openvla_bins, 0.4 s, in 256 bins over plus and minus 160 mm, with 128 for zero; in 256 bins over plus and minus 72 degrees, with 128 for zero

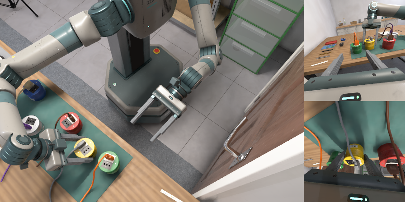R -247 181 908, 53 17 83, -37 -84 40, 74. L -30 105 889, -68 73 -8, -72 -63 30, 90. Camera 1719, 0 -43 -90

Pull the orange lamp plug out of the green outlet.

158 101 142 128 138 150 128 128 128 128 128 128 128 179
